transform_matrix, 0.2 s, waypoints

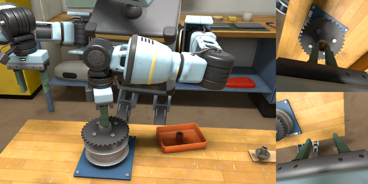R 473 -236 993, 0 0 -100, 16 -99 0, 62. L 497 -1 928, 0 -1 -100, 90 44 0, 18. Base. Camera 1024 226 1344, -85 -20 -49, -23 97 0
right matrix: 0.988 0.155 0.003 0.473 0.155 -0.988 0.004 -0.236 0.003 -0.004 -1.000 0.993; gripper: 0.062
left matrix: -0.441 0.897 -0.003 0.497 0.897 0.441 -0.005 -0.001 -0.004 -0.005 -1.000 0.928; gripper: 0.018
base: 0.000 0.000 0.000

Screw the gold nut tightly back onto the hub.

left gripper: 0.030
